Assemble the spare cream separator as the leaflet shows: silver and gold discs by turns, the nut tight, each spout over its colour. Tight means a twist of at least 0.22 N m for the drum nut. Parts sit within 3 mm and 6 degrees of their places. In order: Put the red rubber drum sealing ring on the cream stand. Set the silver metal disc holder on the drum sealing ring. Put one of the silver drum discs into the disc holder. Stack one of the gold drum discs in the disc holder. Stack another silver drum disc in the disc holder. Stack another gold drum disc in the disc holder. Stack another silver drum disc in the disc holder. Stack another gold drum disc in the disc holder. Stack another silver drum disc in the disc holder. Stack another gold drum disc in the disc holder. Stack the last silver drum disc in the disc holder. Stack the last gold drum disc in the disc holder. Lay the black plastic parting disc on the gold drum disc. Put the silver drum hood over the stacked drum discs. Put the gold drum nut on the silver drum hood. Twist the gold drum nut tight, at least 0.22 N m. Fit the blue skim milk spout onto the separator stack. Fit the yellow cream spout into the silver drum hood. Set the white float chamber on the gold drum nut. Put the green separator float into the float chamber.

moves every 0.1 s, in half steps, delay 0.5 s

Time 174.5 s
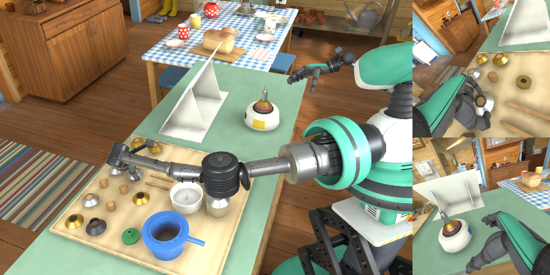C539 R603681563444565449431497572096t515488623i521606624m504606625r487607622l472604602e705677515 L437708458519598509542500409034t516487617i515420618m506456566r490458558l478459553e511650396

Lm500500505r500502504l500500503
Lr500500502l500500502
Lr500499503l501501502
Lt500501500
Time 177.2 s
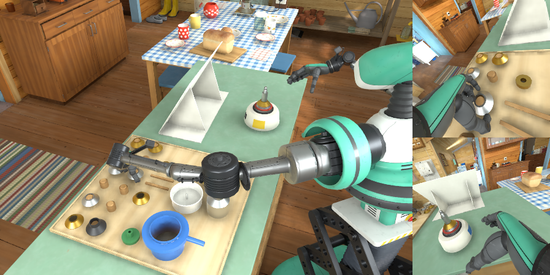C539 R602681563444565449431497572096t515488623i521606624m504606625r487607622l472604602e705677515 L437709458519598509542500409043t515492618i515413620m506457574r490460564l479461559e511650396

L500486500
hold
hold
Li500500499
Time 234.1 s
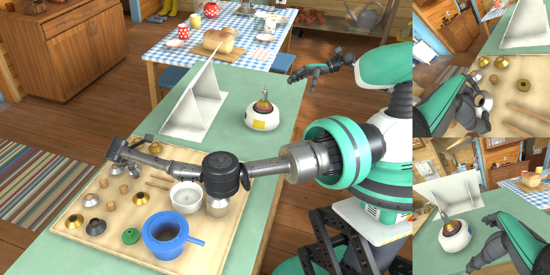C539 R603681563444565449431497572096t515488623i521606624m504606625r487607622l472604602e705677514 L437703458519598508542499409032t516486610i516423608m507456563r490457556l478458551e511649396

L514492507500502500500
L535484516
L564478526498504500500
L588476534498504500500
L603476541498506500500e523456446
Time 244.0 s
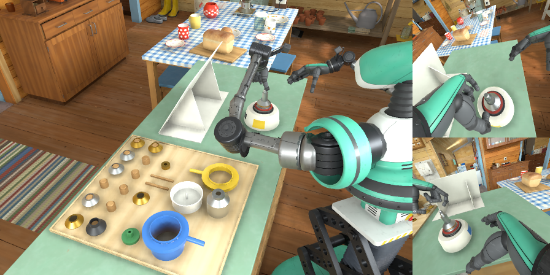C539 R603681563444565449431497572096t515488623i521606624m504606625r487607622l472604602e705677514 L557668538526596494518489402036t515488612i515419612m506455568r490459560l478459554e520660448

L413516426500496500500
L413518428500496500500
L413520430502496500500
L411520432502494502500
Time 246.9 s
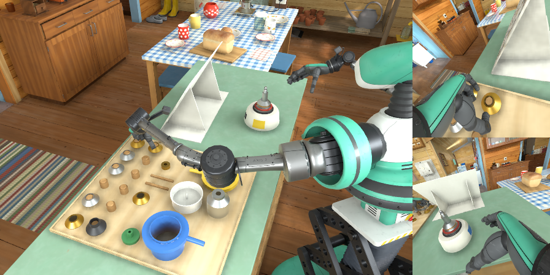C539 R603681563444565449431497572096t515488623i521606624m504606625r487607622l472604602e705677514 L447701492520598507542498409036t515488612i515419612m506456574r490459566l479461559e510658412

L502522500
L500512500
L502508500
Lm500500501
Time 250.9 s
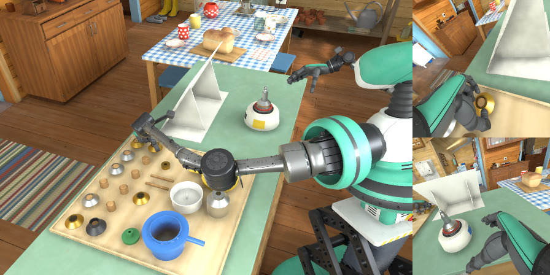C539 R602681563444565449431497572096t515488623i521606624m504606625r487607622l472604602e705677514 L450706494520598507542498409025t516483609i517429606m506456569r490459561l479460556e510660411

L500498500m500500501l500500501
Lr500501501
Lr500501501
hold
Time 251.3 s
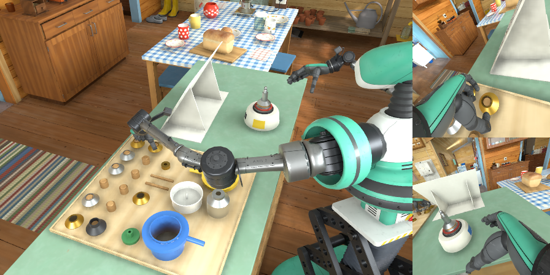C539 R603681563444565449431497572096t515488623i521606624m504606625r487607622l472604602e705677514 L448703493520598507542499409035t515488614i515419612m506456573r490459564l479461558e510659412

hold
L508508503
L514518507
L512528507
L506530504
L504526502
L502518500
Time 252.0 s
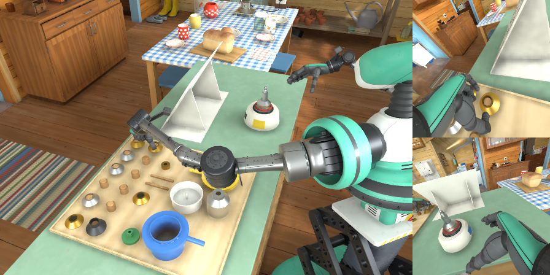C539 R602681563444565449431497572096t515488623i521606624m504606625r487607622l472604602e705677514 L448703493520598507542498409035t515488611i515419612m506456574r490460566l478461559e510659413

L500512500
L500508500
hold
hold
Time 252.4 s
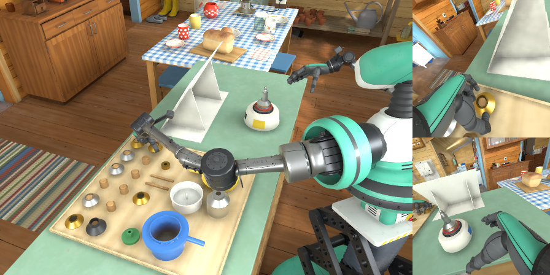C539 R603681563444565449431497572096t515488623i521606624m504606625r487607622l472604602e705677514 L450708494520598507542498409035t515488611i515419612m506456574r490460566l478461559e510661412

Lm500500501
Lt499499501
hold
Lm500500502
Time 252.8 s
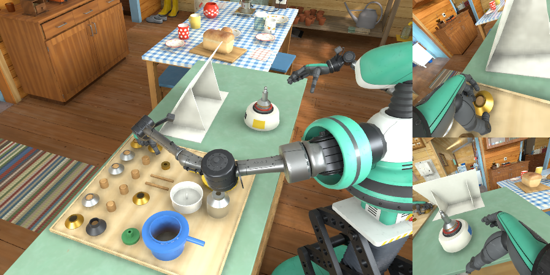C539 R603681563444565449431497572096t515488623i521606624m504606625r487607622l472604602e705677514 L450710494519598508542499409036t515488611i515419612m506456574r490460566l478461559e511661412

hold
L502504498
L502502498
L502504498
L500506498
Lt500499500
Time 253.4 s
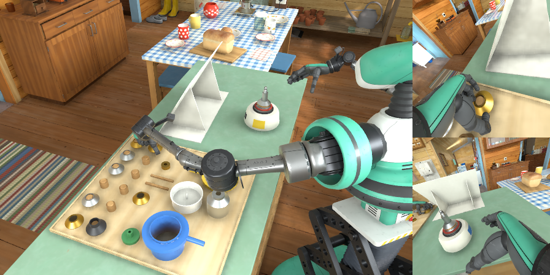C539 R603681563444565449431497572096t515488623i521606624m504606625r487607622l472604602e705677514 L450710494519598508542499409036t515489612i515419612m506457574r490460566l478461559e511661412

hold
hold
Li501505496m500500501
Lt500500499m500500501
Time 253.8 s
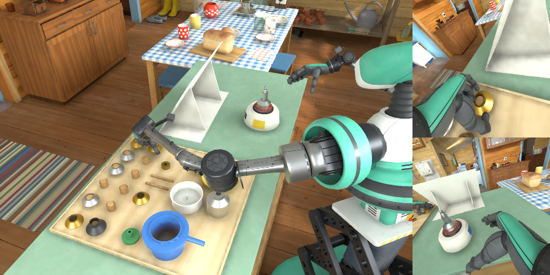C539 R603681563444565449431497572096t515488623i521606624m504606625r487607622l472604602e705677514 L450710494519598508542499409035t515488612i515419612m506456574r490460566l478461559e510661411

Lm500500501
Li500503499m499500500
Lt500495498i500501499m499500500
Lt501493497i501503498m500500499r500500498l501500499
Li501504498m501500498l501500498
Lm501500497r500500497
Lt500494499l500500498
Lt499493499i500506499m500500498r500499498l500499498
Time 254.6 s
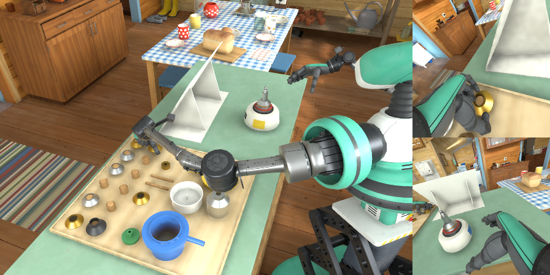C539 R603681563444565449431497572096t515488623i521606624m504606625r487607622l472604602e705677514 L450710494519598508542499409033t515488611i516424608m506456574r490460566l478461559e511661411

Li501507499m500500498r500499498
Lt499492499i501508498m500500498r500499498l500499498
L500502500
Lt499490498i501509497m500500498r500499498l500500498
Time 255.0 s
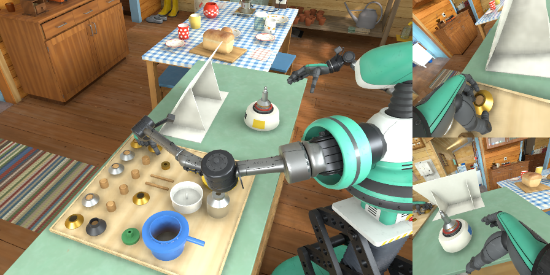C539 R603681563444565449431497572096t515488623i521606624m504606625r487607622l472604602e705677514 L450710494519598508542499409032t516487609i516423607m506456571r490460563l479461558e511661411

hold
Lt500489498i502510497m500500498r500499498
hold
Lt500487498i502512497m500499498r500499498l500499499
hold
Lt500486497i502513495m500499498l500499498
L500500500
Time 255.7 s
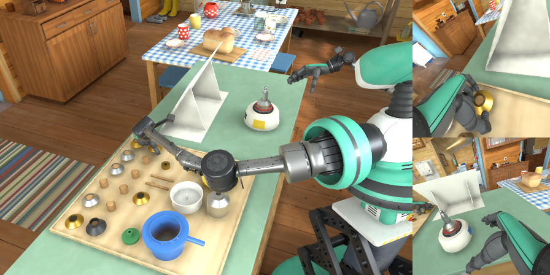C539 R603681563444565449431497572096t515488623i521606624m504606625r487607622l472604602e705677514 L450710494520598507542498409032t516486609i516423608m506456567r490458560l478460554e511661411

L500498502t500485497i502514495r499500499
L500496502
L500494500
L500494500
L500492500
L500492500
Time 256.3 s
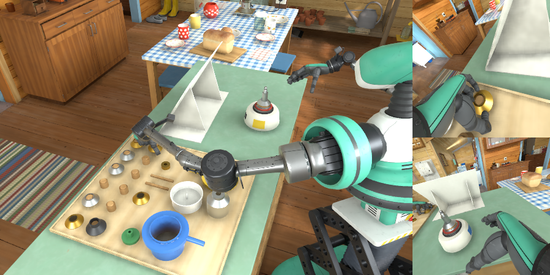C539 R603681563444565449431497572096t515488623i521606624m504606625r487607622l472604602e705677514 L450710494520598507542498409032t516486609i517423607m506455564r490457557l478459552e511661411

hold
hold
hold
L500484500
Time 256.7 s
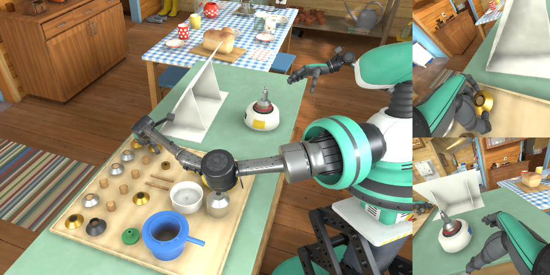C539 R602681563444565449431497572096t515488623i521606624m504606625r487607622l472604602e705677514 L450709494520598507542498409032t516486609i517423607m506455564r489457557l478459551e510661411

L504466498
L515450489
L532444476498502500500
L558446462498506498500
L581452459498508498500
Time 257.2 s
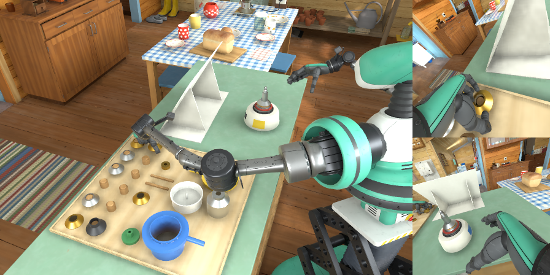C539 R603681563444565449431497572096t515488623i521606624m504606625r487607622l472604602e705677514 L450709494520598507542498409032t516486609i517423607m506455564r489457557l478459551e510661411

L598458467498510498500
L605460481498510498500e520422437
L608462497498510496500
L607464511498508496500
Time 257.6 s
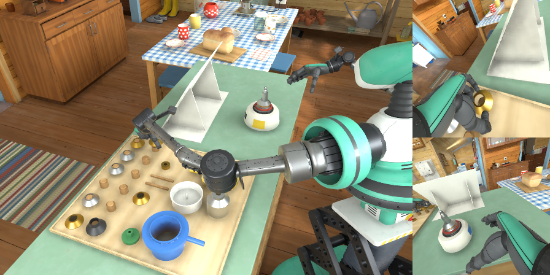C539 R602681563444565449431497572096t515488623i521606624m504606625r487607622l472604602e705677514 L453700492519598507542498409032t516486609i517423607m506455564r489457557l478459551e510657406

L606466523498508498500
L602466533498508498500
L601468541498508498500
L597472550498508498500
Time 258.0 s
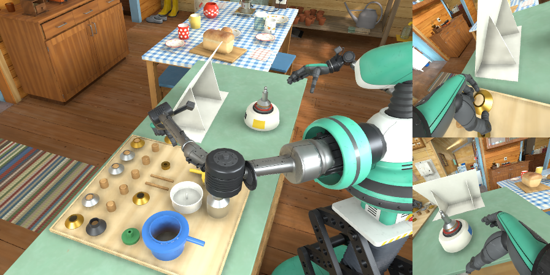C539 R603681563444565449431497572096t515488623i521606624m504606625r487607622l472604602e705677514 L471691485519598504536497407032t516486609i517423607m506455564r489457557l478459551e513640389

L596474556498508498500
L592474560498506498500
L590474564498506500500
L589476566500506500500
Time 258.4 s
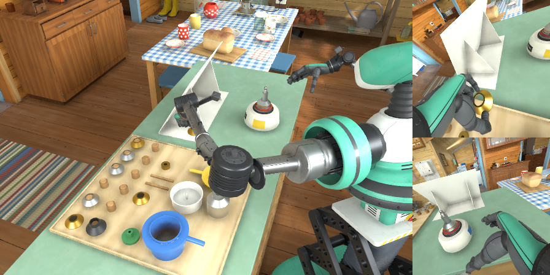C539 R603681563444565449431497572096t515488623i521606624m504606625r487607622l472604602e705677514 L493684489520598501531495405032t516486609i517423607m506455564r489457557l478459551e515635385

L589476568500506500500e497570608
L587478570498504500500e505550614
L585478575498504500500
L583480575498506500500
